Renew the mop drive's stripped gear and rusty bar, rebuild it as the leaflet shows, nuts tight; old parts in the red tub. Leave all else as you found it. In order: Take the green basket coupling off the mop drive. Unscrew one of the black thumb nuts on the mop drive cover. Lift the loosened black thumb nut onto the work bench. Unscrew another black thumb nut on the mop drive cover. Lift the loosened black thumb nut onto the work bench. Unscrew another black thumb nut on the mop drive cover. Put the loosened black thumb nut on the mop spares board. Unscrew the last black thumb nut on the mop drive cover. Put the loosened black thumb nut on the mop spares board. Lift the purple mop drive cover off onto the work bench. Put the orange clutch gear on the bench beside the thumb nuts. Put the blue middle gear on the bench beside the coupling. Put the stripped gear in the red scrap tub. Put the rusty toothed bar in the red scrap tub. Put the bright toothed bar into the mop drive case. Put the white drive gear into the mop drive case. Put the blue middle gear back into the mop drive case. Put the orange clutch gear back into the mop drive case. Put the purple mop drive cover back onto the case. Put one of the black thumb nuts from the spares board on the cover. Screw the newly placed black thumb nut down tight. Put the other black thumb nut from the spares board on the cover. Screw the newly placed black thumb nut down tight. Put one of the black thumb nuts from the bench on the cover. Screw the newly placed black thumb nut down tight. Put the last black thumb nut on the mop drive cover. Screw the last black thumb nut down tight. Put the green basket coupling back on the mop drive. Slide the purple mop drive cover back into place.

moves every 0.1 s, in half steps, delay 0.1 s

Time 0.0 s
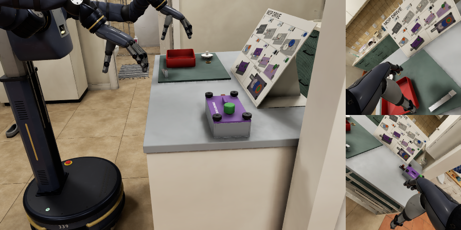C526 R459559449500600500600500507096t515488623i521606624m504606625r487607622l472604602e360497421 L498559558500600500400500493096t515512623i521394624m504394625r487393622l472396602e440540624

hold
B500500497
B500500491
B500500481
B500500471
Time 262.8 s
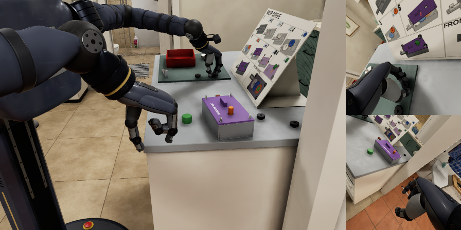C526 R486568358500600500590500543027t515517624i515575625m506543574r490541566l479539559e412518286 L536593530500600500427500432019t515471624i524438625m506437626r489457555l478458550e446533549

Lt500504500i500496500m500496500
Lt500507500i500492500m500491500r500502504l500501504
Lr500501503l500501503
Lr500502507l501502506
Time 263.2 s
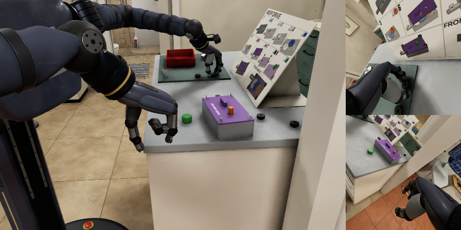C526 R486568358500600500590500543027t515517624i515575625m506543574r490541566l479539559e412518286 L536593530500600500427500432033t515477624i524430625m506429625r490459558l478459553e446533549

Li500498500r500501504l500501502
Ll501502503
Lr500500502l501501503
hold
L500498500r500500502
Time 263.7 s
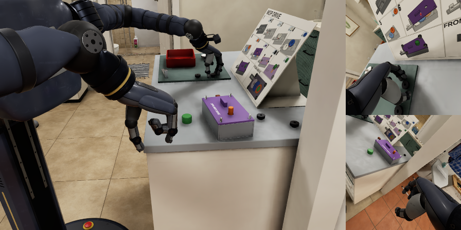C526 R486568358500600500590500543027t515517624i515575625m506543574r490541566l479539559e412518286 L536593530500600500427500432036t515479624i524428625m506428626r490460563l479461558e446533549

Lr500500502l500500501
L500494500l500500501
L500488500
L500474500500502500500r500500501
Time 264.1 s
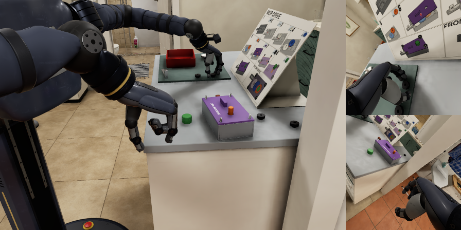C526 R486568358500600500590500543027t515517624i515575625m506543574r490541566l479539559e412518286 L536592530500600500427500432036t515479624i524428625m506427626r490460565l478461559e446533549

L500456496
L498430480500506500500
L496412456500512500500
L495428420500516500500
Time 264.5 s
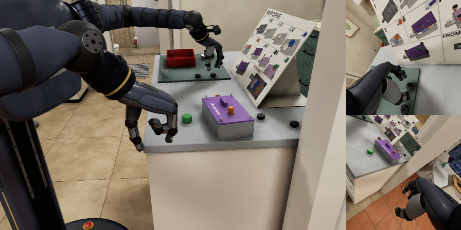C526 R486568358500600500590500543027t515517624i515575625m506543574r490541566l479539559e412518286 L536580527500600500424500435036t515479624i524428625m506427626r490460566l478461559e446533549

L495456390500520500500
L496482376500522502500
L495496374500524502500
L493500372500524500500
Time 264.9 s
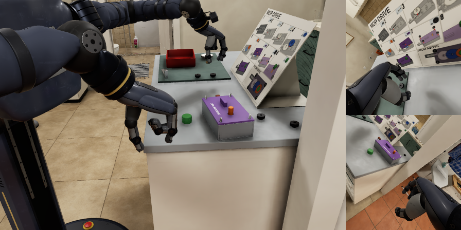C526 R486568358500600500590500543027t515517624i515575625m506543574r490541566l479539559e412518286 L535571503500600500415500447036t515479624i524428625m506427626r490460566l478461559e457527546

L491500372500524500500
L493500372500526500500e577458455
L493500372498526500500e578450445
L493498372498524500500e579452435
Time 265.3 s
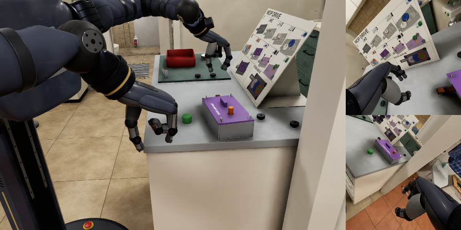C526 R486568358500600500590500543027t515517624i515575625m506543574r490541566l479539559e412518286 L533571474501600501406501465036t515479624i524428625m506427626r490460566l478461559e474518536

L493500372500522502500
L493502374498520502500
L494504380498518500500
L496510404498512500500
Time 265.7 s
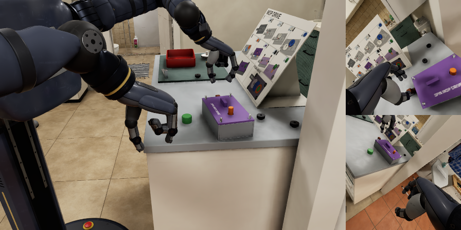C526 R486568358500600500590500543027t515517624i515575625m506543574r490541566l479539559e412518286 L532572446500600500402500480036t515479624i524428625m506427626r490460566l478461559e492511517

L496514434498508500500e535492441
L497514466e517496468
L499514488500502498500
L500512498
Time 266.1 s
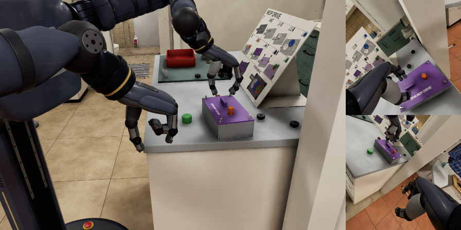C526 R486568358500600500590500543027t515517624i515575625m506543574r490541566l479539559e412518286 L531575434500600500401500486036t515479624i524428625m506427626r490460566l478461559e497510509

L500508500
hold
hold
L500500502
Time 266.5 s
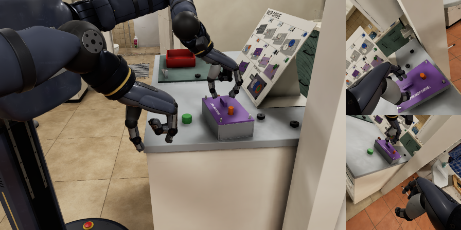C526 R486568358500600500590500543027t515517624i515575625m506543574r490541566l479539559e412518286 L531576433500600500401500486036t515479624i524428625m506427626r490460566l478461559e497510509

hold
hold
hold
L500510500t500495500i500504500m500506500
L502520500500498500500
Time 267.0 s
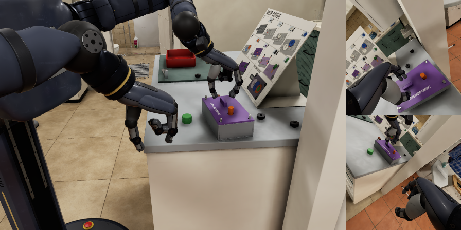C526 R486568358500600500590500543027t515517624i515575625m506543574r490541566l479539559e412518286 L531577434500600500401500486036t515479624i524428625m506428626r490460566l478461559e497511509

L502522500i500504500
L500518498t500496500i500504500m500506499
L500512498t500496500i500504500m500506500
L500508500i500504500
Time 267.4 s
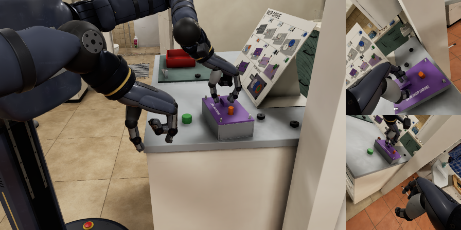C526 R486568358500600500590500543027t515517624i515575625m506543574r490541566l479539559e412518286 L532581433500600500401500485024t515473624i524434625m506435625r490460566l478461559e498513508

Lt500496500i500504500m500505500
Lt500496500i500504500m500505500
Lt500496500i500504500m500505500
Lt500496500i500504500m500505500
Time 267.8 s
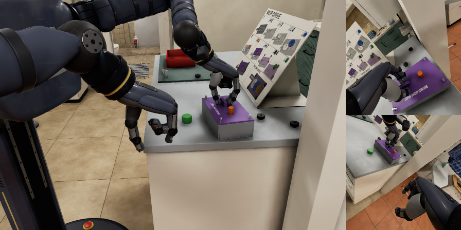C526 R486568358500600500590500543027t515517624i515575625m506543574r490541566l479539559e412518286 L532582433500600500401500485014t515468624i524439625m507441626r490460566l478461559e498513508

Lt500496500i500504500m500500499
Lt500496500i500504500
Lt500496500i500505500
Lt500497499i499501499m500504499
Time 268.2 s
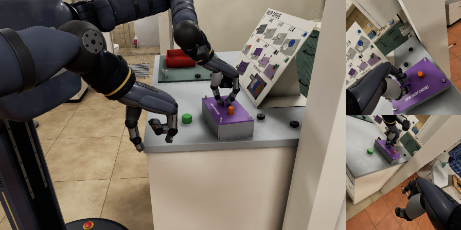C526 R486568358500600500590500543027t515517624i515575625m506543574r490541566l479539559e412518286 L532582433500600500401500485008t515465625i524442626m507441625r490460566l478461559e498513508

Lt501487495i498506497m499509497r500500498l501499498
Lt502477490i497511495m499513494r500500497
Lt503474488i497513494m499514493l501499497
Li497513495r500500497
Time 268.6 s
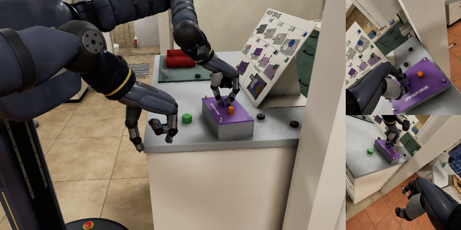C526 R486568358500600500590500543027t515517624i515575625m506543574r490541566l479539559e412518286 L532582433500600500401500485005t515463624i524443625m507443625r490460564l479461558e498513508

Lr500500497l500500498
Li498513495l500500498
L498496500r500500497l500500498
L498490500
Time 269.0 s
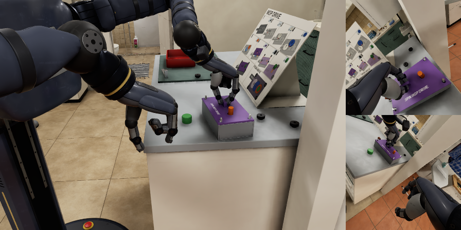C526 R486568358500600500590500543027t515517624i515575625m506543574r490541566l479539559e412518286 L532582433500600500401500485004t515462624i523443625m508443625r490460561l479460555e498513508

L500480500r500499497l500499498
L498468502
L497452516e484478521
L497440538r500499498l500499498e469478543
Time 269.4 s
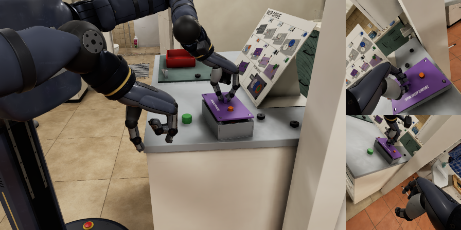C526 R486568358500600500590500543027t515517624i515575625m506543574r490541566l479539559e412518286 L532578434500600500401500485004t516462624i524443625m508443625r490459558l478459553e497512509

L494452575e450498572
L491476607500502500500e426520601
L490492623500504500500
L489498627r500499499
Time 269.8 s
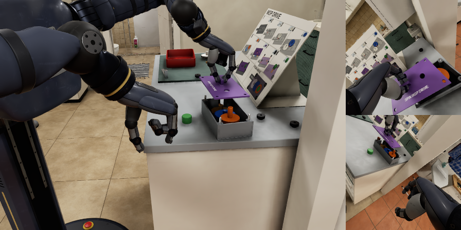C526 R486568358500600500590500543027t515517624i515575625m506543574r490541566l479539559e412518286 L530568452500600500401500486004t516462624i524443625m508443625r490458556l478459551e481514530

L488500625500502502500
L490500623500504500500
L490510621
L490522617500502500500
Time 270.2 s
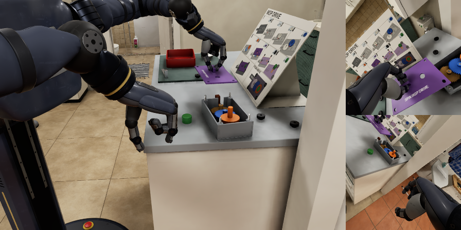C526 R486568358500600500590500543027t515517624i515575625m506543574r490541566l479539559e412518286 L528568480500600500401500489004t516462624i524443625m508443625r490457556l478458551e455528547

L492556597e410550524
L494588569502502500500e435536511
L497590534e464520505
L499574512
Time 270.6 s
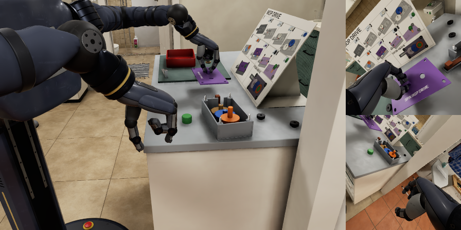C526 R486568358500600500590500543027t515517624i515575625m506543574r490541566l479539559e412518286 L526580498500600500401500490004t516462624i524443625m508443625r490457556l478458551e442536550

L500550500500500500500
L498530498
L500516500
L500508500
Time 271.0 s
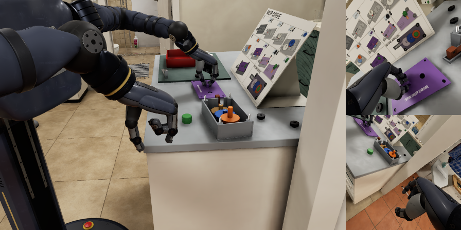C526 R486568358500600500590500543027t515517624i515575625m506543574r490541566l479539559e412518286 L526593500500600500400500490004t516462624i524443625m508443625r490457556l478458551e441536550

hold
hold
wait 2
L500500500t501485494i499508497m498509496
Lt500497499i500501499m500502499
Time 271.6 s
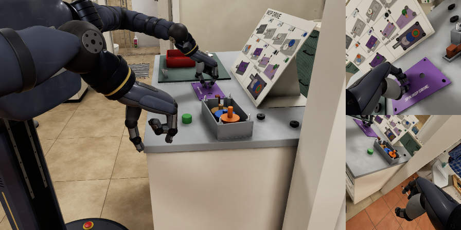C526 R486568358500600500590500543027t515517624i515575625m506543574r490541566l479539559e412518286 L526594500500600500400500490004t516462624i524443625m508443625r490457556l478458551e441535550

Lt500501500i500499500m500499500
Lt500502500i500497500m501497500
Lt500503500i500496500m500496500
Lt500506500i500494500m500493500r500501502l500501501
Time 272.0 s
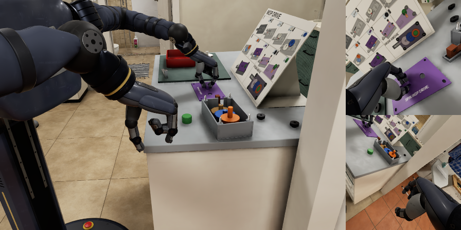C526 R486568358500600500590500543027t515517624i515575625m506543574r490541566l479539559e412518286 L526594500500600500400500490009t516465624i524441625m508442625r490457556l478458551e441535550

Lm499494500r500503503
Lr500502506l501502505
Lr500501504l501501504
Li500499500m499500500r500500503l501502504
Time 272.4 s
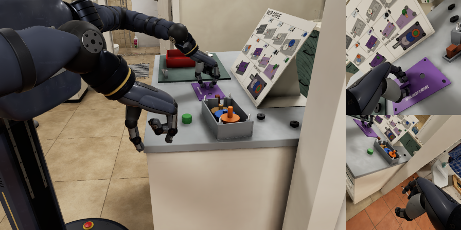C526 R486568358500600500590500543027t515517624i515575625m506543574r490541566l479539559e412518286 L526594500500600500400500490021t516471624i524436625m507435625r490460560l478460554e441535550

Lt499501500r500499504l500500504
Ll500500504
hold
Lr500500502
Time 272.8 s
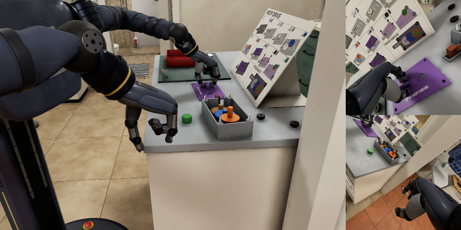C526 R486568358500600500590500543027t515517624i515575625m506543574r490541566l479539559e412518286 L526594500500600500400500490022t515471624i524435625m506435625r490459564l478461559e441535550

L500498500r500501501
L500494500
L498486500
L498476500
